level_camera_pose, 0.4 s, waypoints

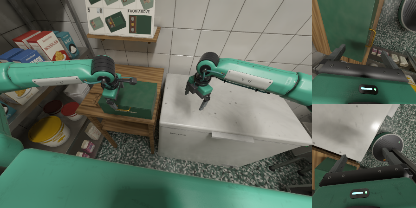R 198 463 392, 0 100 -1, 45 -1 -89, 110. L -190 436 392, -7 96 28, -16 27 -95, 110. Base. Head 9 52. Camera 654, 0 79 62, 100 0 0
R550616348500600499545499411110 L453609348493596528484527405110 B500500500 E500500

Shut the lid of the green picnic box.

L453594352495598521484520403110
